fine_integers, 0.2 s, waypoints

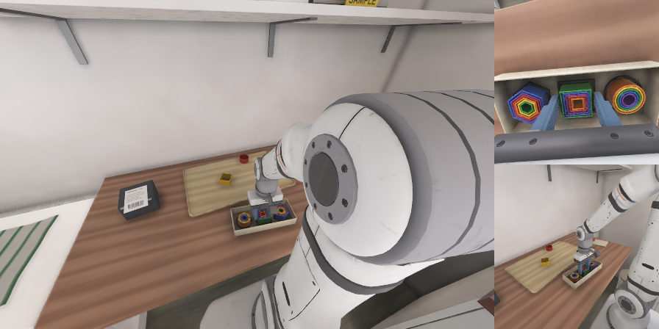R 331 -62 30, 0 0 -100, 13 99 0, 51. Base. Camera 5 121 560, 74 -27 -62, -34 -94 0
33102,-6156,2961,-1999,-31333,7,5124,0,0,0

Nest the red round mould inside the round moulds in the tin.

33409,-6162,5174,-2096,-31302,33,5044,29,6,-8
